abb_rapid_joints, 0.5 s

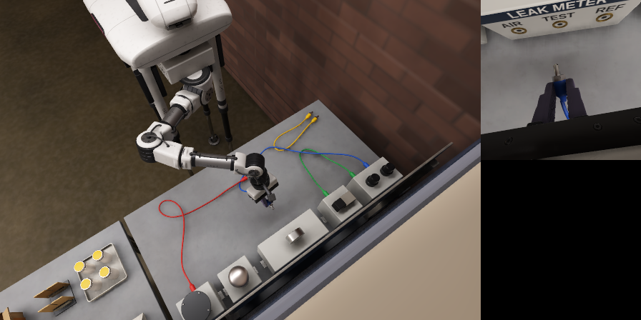R joints 60 105 -89 111 90 -72 47, 773 -19 116, 34 4 -94, 11 -99 -1, 17. Torso joints 621. Base. Camera 1042 -269 1177, -40 22 -89, 55 83 -5
MoveAbsJ [60.3,104.9,-88.9,111.2,90.1,-71.6,47.4], vmax, fine, tool0;
g_MoveTo 16.5;
Set_torso [621.1];
Set_base [0.0,0.0,0.0];

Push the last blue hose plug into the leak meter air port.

MoveAbsJ [46.2,103.4,-94.4,105.9,84.5,-72.1,61.7], vmax, fine, tool0;
g_MoveTo 0.0;
